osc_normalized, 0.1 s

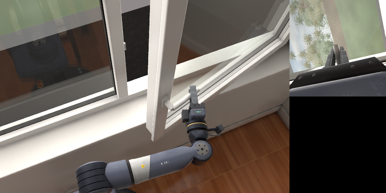R 225 -480 1418, 94 -35 0, 0 -1 -100, 17. Camera -180 -123 2365, 42 -18 -89, -38 -92 1

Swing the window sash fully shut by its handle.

[0.135, 0.039, 0.000, 0.000, 0.000, -0.046, 1.00]
